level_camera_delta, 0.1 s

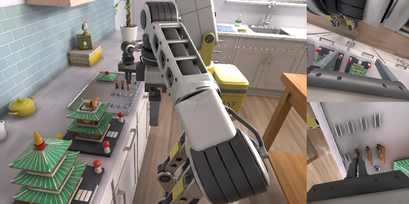R -126 551 1049, 0 100 0, -99 0 13, 6. L 13 283 410, 0 100 0, -2 0 -100, 110. Base. Camera 1516, 2 55 84, 100 -4 0

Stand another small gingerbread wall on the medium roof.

R500496500500500500501 B500500500
